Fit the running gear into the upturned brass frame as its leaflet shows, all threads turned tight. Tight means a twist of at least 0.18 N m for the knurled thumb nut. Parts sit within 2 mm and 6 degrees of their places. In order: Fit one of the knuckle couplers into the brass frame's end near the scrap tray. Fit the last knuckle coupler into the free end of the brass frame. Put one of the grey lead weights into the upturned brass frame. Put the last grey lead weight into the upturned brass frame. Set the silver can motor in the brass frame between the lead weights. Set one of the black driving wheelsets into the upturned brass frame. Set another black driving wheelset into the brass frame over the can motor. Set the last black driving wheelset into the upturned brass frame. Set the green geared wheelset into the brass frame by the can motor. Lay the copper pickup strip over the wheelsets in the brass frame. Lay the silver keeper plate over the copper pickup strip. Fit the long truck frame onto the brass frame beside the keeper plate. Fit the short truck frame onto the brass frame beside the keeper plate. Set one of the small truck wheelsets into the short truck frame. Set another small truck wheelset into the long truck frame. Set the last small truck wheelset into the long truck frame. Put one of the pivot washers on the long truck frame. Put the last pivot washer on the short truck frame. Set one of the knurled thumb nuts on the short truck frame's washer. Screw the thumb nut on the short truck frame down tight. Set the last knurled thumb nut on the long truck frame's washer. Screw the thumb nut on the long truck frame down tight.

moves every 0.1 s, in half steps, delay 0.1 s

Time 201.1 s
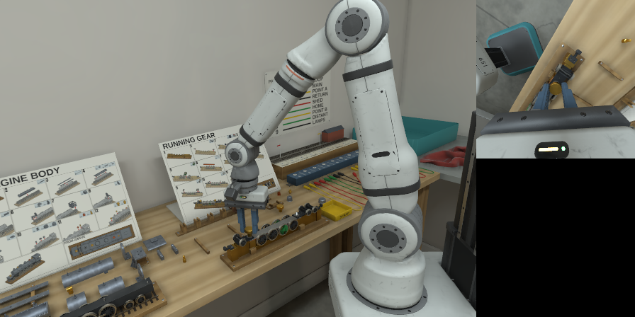C519 R496619435500600500415499553024e554495402

R498498501500620500500
R498498501500620500500
R498498501500620500500
R498498501500620500500
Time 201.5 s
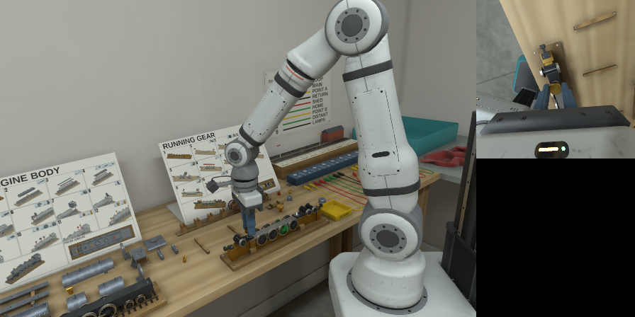C519 R496619435500600500488500599024e553495402

R500498500500620500500
R500498500500620500500
R500498500502620499500
R500498500502620499500
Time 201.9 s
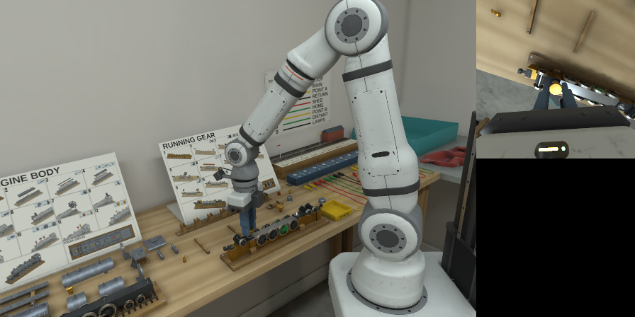C519 R496619435500600500570500571024e553495402

R500498500500618500500
R500498500500620500500
R500498500502620499500
R500498500502620499500
